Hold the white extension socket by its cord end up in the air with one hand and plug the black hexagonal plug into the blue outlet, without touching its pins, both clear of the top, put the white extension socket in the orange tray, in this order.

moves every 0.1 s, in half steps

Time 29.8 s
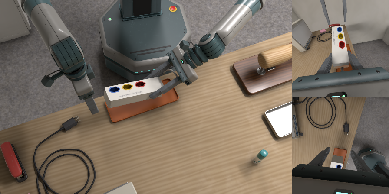C564 R456767378508600497457506590090e416709458 L506781396421550465463507593058e608736490

R393574469496478521475
R393584469495476523500
R401586473496478521500
R415588479496482518500
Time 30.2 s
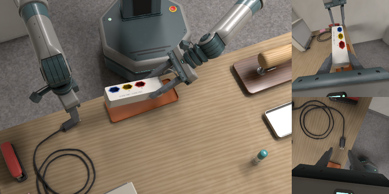C564 R439781373497600496446502584065e415714458 L506781396421551465463507593058e608735490

R442576485497488514500
R466560492497492509500
R486538497
hold
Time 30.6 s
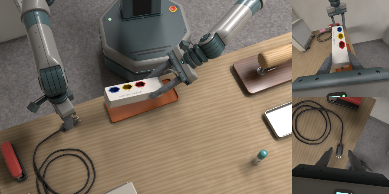C564 R432791371492600495442500581065e416719458 L506781396421551465463507593058e608735490

hold
hold
hold
R503498506
R503500506500500500491
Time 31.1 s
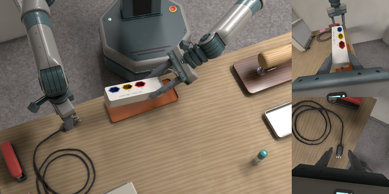C564 R432792371492600494442500581065e416720458 L506781396421551465463507593058e608735490

R501506504
R500516503
R501534501
R501548501
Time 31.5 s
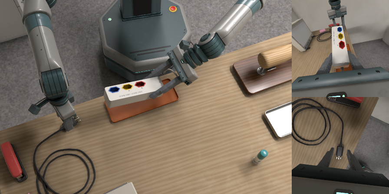C564 R432796370492600495442500581056e417721458 L506781396421551465463507593058e608735490

R501550501
R500546503
R500532503
R501518504
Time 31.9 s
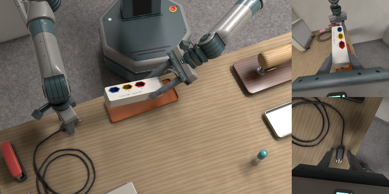C564 R432803370492600495442500581056e419726457 L506781396421551465463507593058e608735490

R501508504
hold
hold
hold
R503496506500500500460
